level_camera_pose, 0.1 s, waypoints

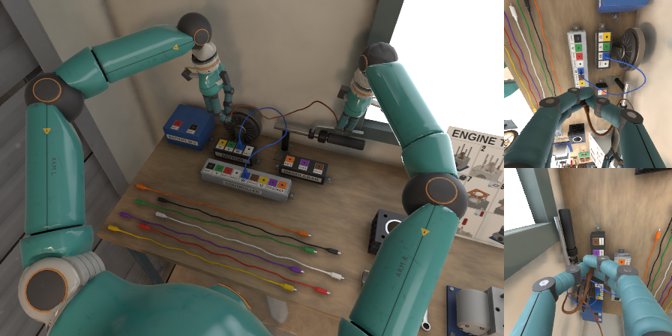R 230 628 632, -7 97 22, -34 19 -92, 0, tips 0 -6 143, 12 1 144, -12 14 147. L -79 598 652, 20 98 2, 42 -10 90, 0, tips 0 5 143, 12 0 144, -12 -14 148. Base. Camera 1685, -2 79 61, 100 2 0
R558657408493597522466519408000t500500500i500500500m500500500 L480649413520598502542490590000t500500500i500500500m500500500 B500500500

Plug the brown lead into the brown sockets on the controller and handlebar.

R554674411476589538449522417000t500511495i500495497m500484493 L491663408542591502532484593000t500488494i500506497m500517494
